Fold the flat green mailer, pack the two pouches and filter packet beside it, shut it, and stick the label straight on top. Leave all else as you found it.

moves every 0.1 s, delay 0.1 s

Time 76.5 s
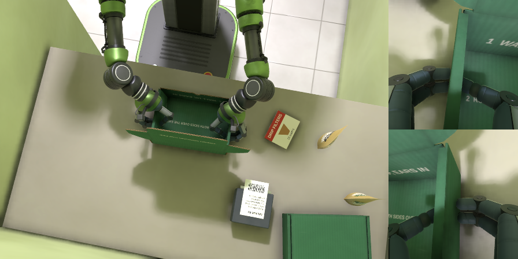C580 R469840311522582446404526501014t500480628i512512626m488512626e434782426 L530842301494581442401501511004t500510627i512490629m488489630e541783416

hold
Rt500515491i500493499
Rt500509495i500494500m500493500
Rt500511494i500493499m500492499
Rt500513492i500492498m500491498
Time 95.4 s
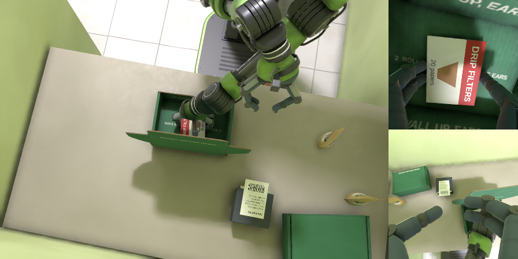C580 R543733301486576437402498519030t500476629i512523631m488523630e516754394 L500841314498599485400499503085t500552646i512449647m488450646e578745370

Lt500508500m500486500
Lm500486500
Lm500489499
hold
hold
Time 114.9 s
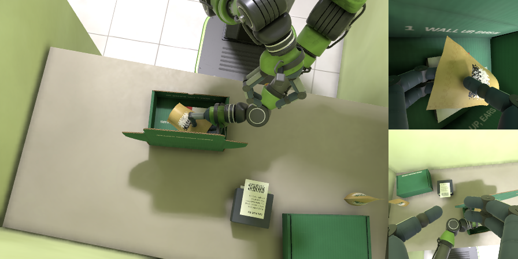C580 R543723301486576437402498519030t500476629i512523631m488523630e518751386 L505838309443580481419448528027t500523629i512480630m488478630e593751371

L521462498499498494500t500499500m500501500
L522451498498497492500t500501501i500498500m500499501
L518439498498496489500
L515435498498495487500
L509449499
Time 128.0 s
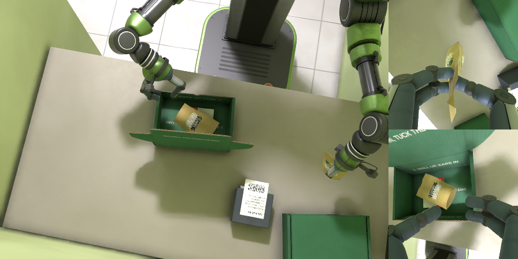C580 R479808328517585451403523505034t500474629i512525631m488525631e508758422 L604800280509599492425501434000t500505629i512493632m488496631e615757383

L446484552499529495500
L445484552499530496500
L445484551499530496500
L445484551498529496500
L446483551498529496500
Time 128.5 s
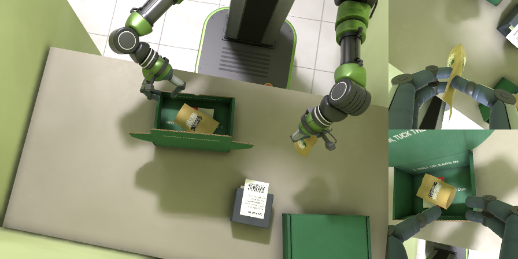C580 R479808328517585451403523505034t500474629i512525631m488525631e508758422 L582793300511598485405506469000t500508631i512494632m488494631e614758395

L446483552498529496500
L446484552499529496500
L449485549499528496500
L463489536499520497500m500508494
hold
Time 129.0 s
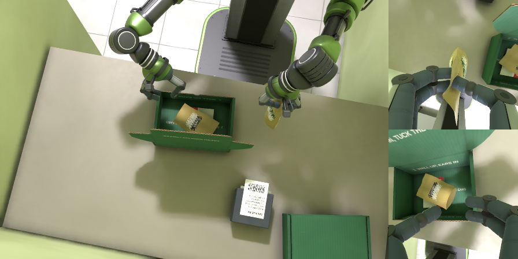C580 R479808328517585451403523505034t500474629i512525631m488525631e508758422 L562787318511597478401512505000t500505628i512493632m488492634e615758399

hold
hold
hold
hold
B500496501
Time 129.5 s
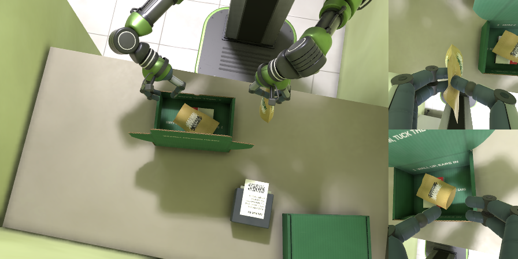C580 R479808328517585451403523505034t500474629i512525631m488525631e508758422 L556786322510597477402513514000t500505628i512493632m488492634e615758399

B499488503
B498476506
B498464509
B498454511
L495499502500501499500 B497448513
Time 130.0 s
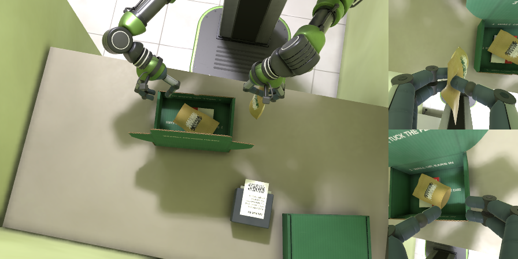C580 R473808329518585451403522504034t500474629i512525631m488525631e499758423 L550786324510597477402513513000t500504628i512493632m488492634e606758402

B497444514
B497443514
R502499501 B497445514
B497451513
B498459510
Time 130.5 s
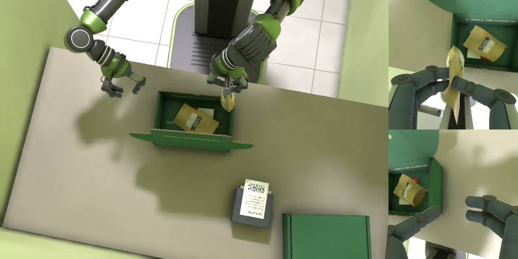C580 R445808331521585452403523498034t500474629i512525631m488525631e465758427 L522786331512597478401514508000t500504627i512492632m488492634e573758412

B498468508
B499480505
B500492502
hold
hold
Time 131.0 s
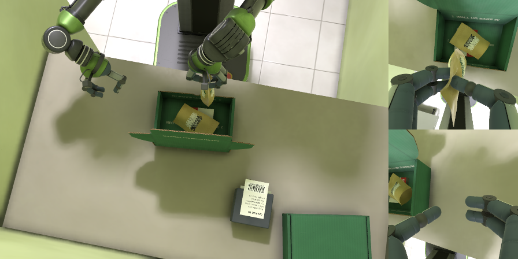C580 R434808331522585453403523496034t500474629i512525631m488525631e456758427 L512786333512597478401514506000t500504628i512492632m488492634e564758415

hold
hold
hold
hold
hold
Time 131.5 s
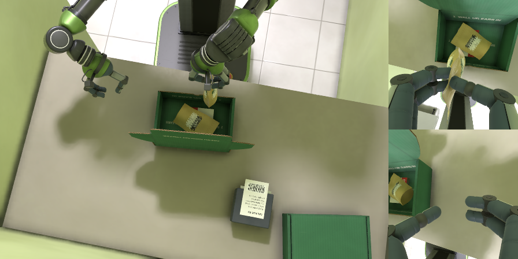C580 R435808331522585453403523496034t500474629i512525631m488525631e456758427 L513786333512597478401514506000t500502626i512491632m488492634e564758414

hold
hold
hold
Lt500501503
Li500508494
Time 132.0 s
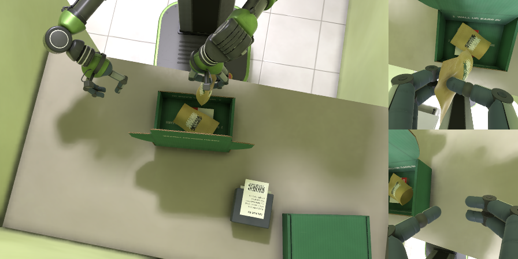C580 R435808331522585453403523496034t500474629i512525631m488525631e456758427 L513786333512597478401514506000t500500624i512491634m488493634e564758414

hold
hold
hold
hold
hold
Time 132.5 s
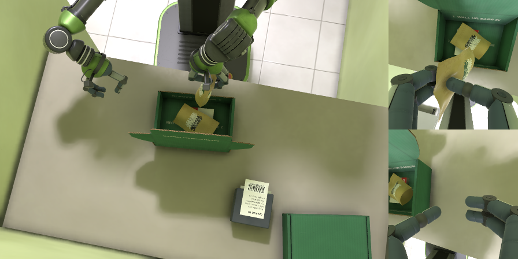C580 R435808331522585453403523496034t500474629i512525631m488525631e456758427 L513786333512597478401514506000t500499623i512491634m488493634e564758414

hold
hold
Li500511493
hold
hold
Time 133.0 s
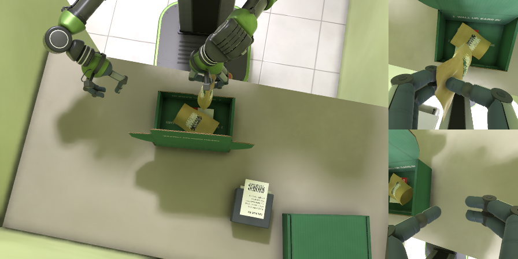C580 R435808331522585453403523496034t500474629i512525631m488525631e456758427 L513786333512597478401514506000t500499623i512491633m488493634e564758414

hold
Lm500507493
hold
hold
hold
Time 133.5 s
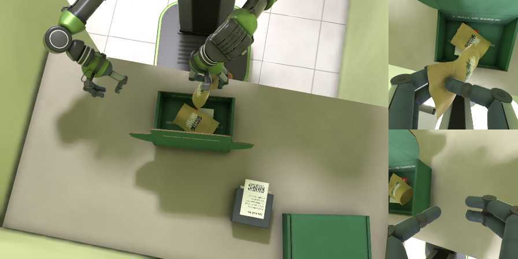C580 R435808331522585453403523496034t500474629i512525631m488525631e456758427 L513786333512597478401514506000t500498622i512489635m488494634e564758414

hold
Lt500504507
hold
hold
hold
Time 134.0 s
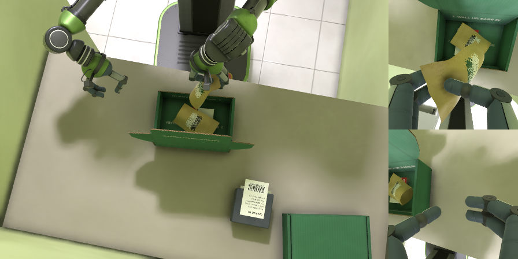C580 R435808331522585453403523496034t500474629i512525631m488525631e456758427 L513786333512597478401514506000t500497621i512489635m488494634e564758414

hold
Lt500499501
hold
hold
hold
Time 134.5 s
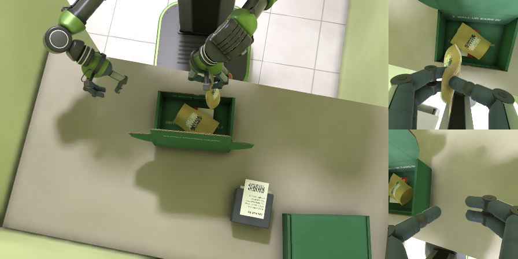C580 R435808331522585453403523496034t500474629i512525631m488525631e456758427 L513786333512597478401514506000t500502626i512491634m488491634e564758414

hold
Lm500510494
hold
hold
Lt500496499
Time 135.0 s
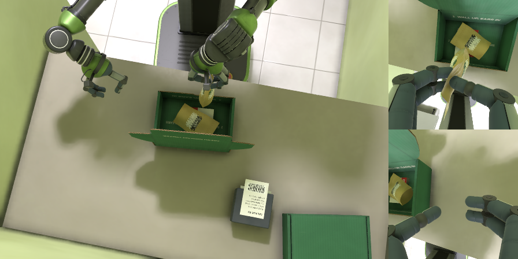C580 R435808331522585453403523496034t500474629i512525631m488525631e456758427 L513786333512597478401514506000t500504628i512493633m488492633e564758414

hold
L500503494
L498513473
L497525453
L499534444
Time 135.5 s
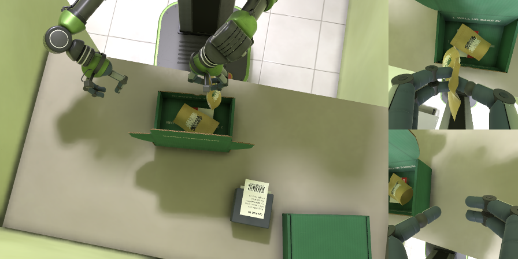C580 R435808331522585453403523496034t500474629i512525631m488525631e456758427 L513787330512597478401514506000t500504628i512492633m488494632e563758413

L504538449
L513541466t500495497
L520542483
L523540494499500500500
L522537499499499499500
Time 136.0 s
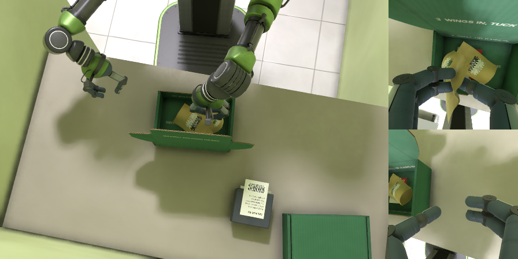C580 R435808331522585453403523496034t500474629i512525631m488525631e456758427 L516803312512597479401514506000t500508631i512495631m488495631e559757402

L518534499499499497500t500492495
L513533500499499496500
L509531500499499495500
L501528501499499494500
L485521503499498491500
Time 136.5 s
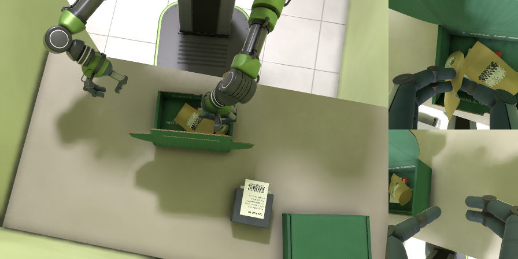C580 R435808331522585453403523496034t500474629i512525631m488525631e456758427 L523818312517596478402518504000t500507630i512495630m488494633e560757404

L469515505498497488500
L459513506498497485500
L456515506498497484500
L456518506498497483500
L458521505498496484500
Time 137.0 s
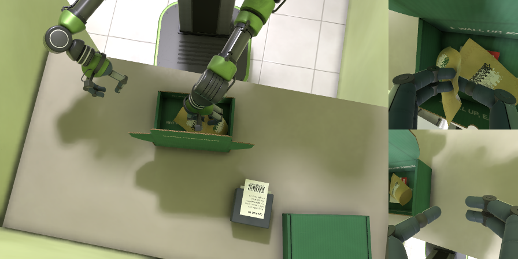C580 R435808331522585453403523496034t500474629i512525631m488525631e456758427 L510825313535591478407536500000t500506629i512494632m488494632e551755396

L463523505498497485500
L470520504498497488500t500495497i500507495m500508494
L481514504t500501499i500501497m500501497
L490507503499499496500t500511500i500491499m500491498
L497503502500500499500t500517501i500486499m500485498
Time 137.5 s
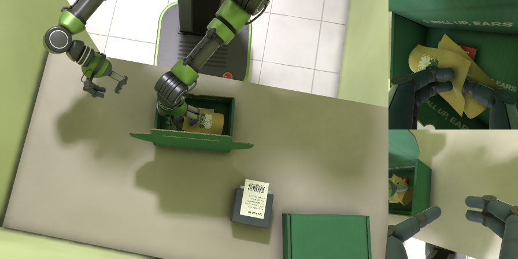C580 R435808331522585453403523496034t500474629i512525631m488525631e456758427 L498833314552583478415552496000t500506629i512493632m488493632e539750388

Lt500518501i500486500m500485499
Lt500515501i500488500m500487499
Lt500512501i500493500m500495500
Lt500509501i500498500m500499500
Lt500507502m500500501
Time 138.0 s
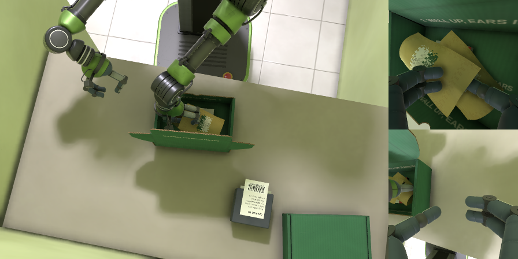C580 R435808331522585453403523496034t500474629i512525631m488525631e456758427 L497833314553582478415553496031t500524628i512476631m488476630e538749387

Lt500500501i500502500m500501500
Lt500495500i500503499m500502499
L501501501t500493499i500504499m500503499
Lm500503499
L502501501i500503499m500503499
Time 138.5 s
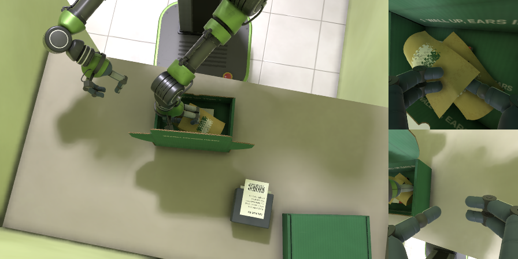C580 R435808331522585453403523496034t500474629i512525631m488525631e456758427 L497834314553582478415553496024t500520627i512479630m488478630e538749387

L499498501t500499501i500502500m500502500
L492489502500501502500t500501501
L485478502500501504500t500501502
L481467502500501507500
L481457503501502509500t500504502i500496501m500498501
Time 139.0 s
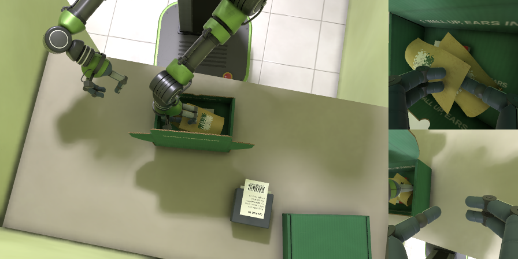C580 R435808331522585453403523496034t500474629i512525631m488525631e456758427 L494831314551583478414551496021t500519628i512482630m488480630e538750387

L483447503501503512500t500504501
L487445503502503513500
L493460502501502510500
L498478501m500499500
hold
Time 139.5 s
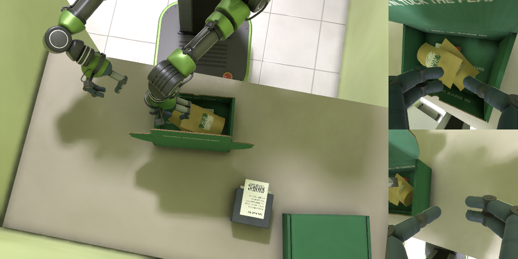C580 R435808331522585453403523496034t500474629i512525631m488525631e456758427 L487812315536590477407537500028t500523630i512478630m488479630e542752391

hold
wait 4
L502500501
hold
L502500501
hold
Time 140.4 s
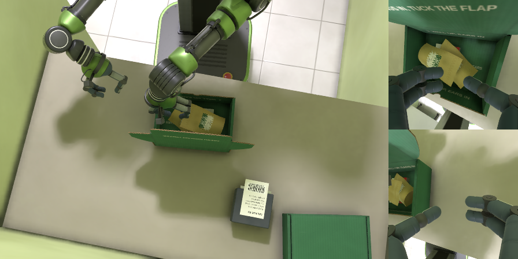C580 R435808331522585453403523496034t500474629i512525631m488525631e456758427 L487811315536591477407536500028t500523630i512478630m488478631e542752391

hold
R517504487499498497500 L503486499497510495500t500506500i500494500m500494500
R532509473498497494500 L505473497493520490500t500510500i500490500m500490500
R545513462497496492500 L507463495490527487500
R549514459497495491500 L508460494489530485500
R551515458497495490500 L508459494489530485500
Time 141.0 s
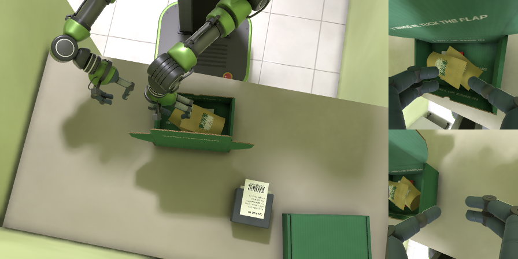C580 R443810324527583452404528493034t500474629i512525631m488525631e454758424 L489804313538586466411544513044t500531630i512470631m488471631e542753393

R549514460496495491500 L508458495489531485500
R536510471497497493500 L509458495488531485500
R521505484498498496500 L509458495488531484500
L508458494488530484500
L509459494488530484500
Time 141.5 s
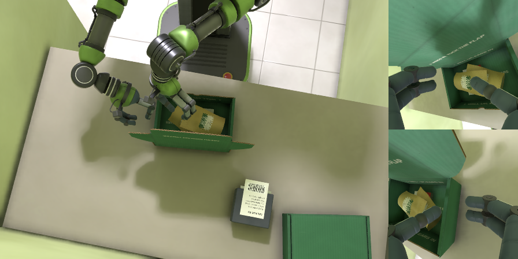C580 R460816310539578451408538487034t500474629i512525631m488525631e451757414 L492785310532569435438568540048t500533630i512468631m488468631e546755398

L509459493489530485500
L511461492489531485500
L514467488489531484500
L518475483488531484500
L523485477488531484500
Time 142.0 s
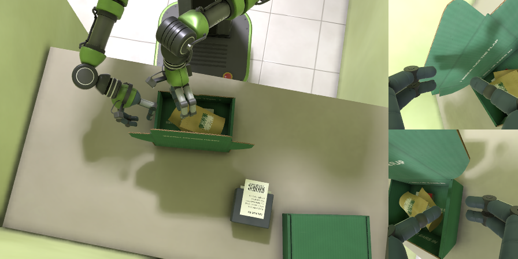C580 R461816310540578451409538486034t500474629i512525631m488525631e451757414 L496770305513552415475584548048t500533630i512468631m488468631e551756402

L526493474488529486500
L520497480492521490500
L512499490495512494500
hold
hold
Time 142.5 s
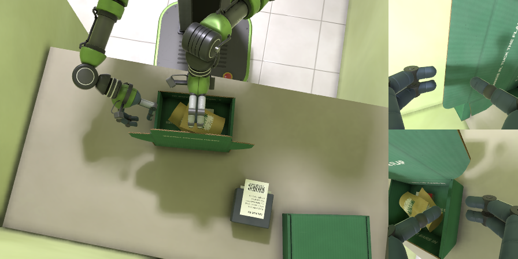C580 R461816310540578451409538486034t500474629i512525631m488525631e451757414 L503767297492542409502591542048t500533630i512468631m488468631e556757405

hold
R500499501
R506504512 L500501495501500500500
R517514532 L499502485504500500500
R525523544 L498505479506499499500
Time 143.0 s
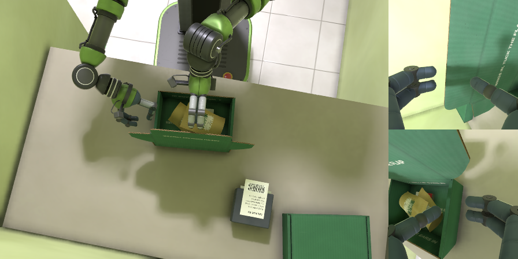C580 R461816312540578451409538486034t500474629i512525631m488525631e452758417 L503767296492541409504591541048t500533630i512468631m488468631e556757404

R527528543 L498509480506499499500
R523530531 L498514486505500499500
R519532517 L500518493504500500500
R514527508t500505500i500495500m500495500 L500516498t500495500i500505500m500505500
R508517503 L501511502
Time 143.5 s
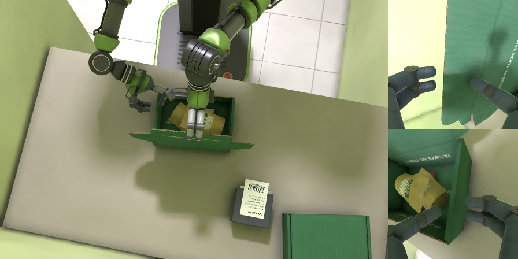C580 R471828325540578451409538486034t500474629i512525631m488525631e455758426 L502772290493548413504588548048t500533630i512468631m488468631e552756398

Ri500495500m500495500 L501505504t500495500i500505500m500505500
Rt500505500i500495500m500495500 L501501505t500495500i500505500m500505500
R501500501t500505500i500495500m500495500 L501499506t500495500i500505500m500505500
Ri500495500m500495500 L501499505t500495500i500505500m500505500
Rt500505500i500495500m500495500 L501499505t500495500i500505500m500505500
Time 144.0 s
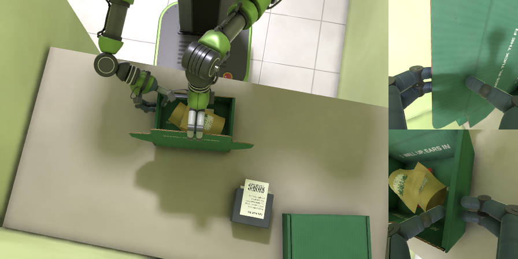C580 R472831325540578451409538486018t500482629i512518631m488517631e455758426 L502774291492549413504587548032t500525630i512476631m488476631e553756399

Rt500505500i500495500m500495500 L501499504499500500500t500495500i500505500m500505500
Ri500495500m500495500 L501499505t500495500i500505500m500505500
Rt500500499i500499499m500499500 L501500505t500495500i500505500m500505500
Rt500507496i500495497m500495497 L501500505t500495500i500505500m500505500
Rt500513490i500490493m500490493 L501500505t500499500i500501500m500501500
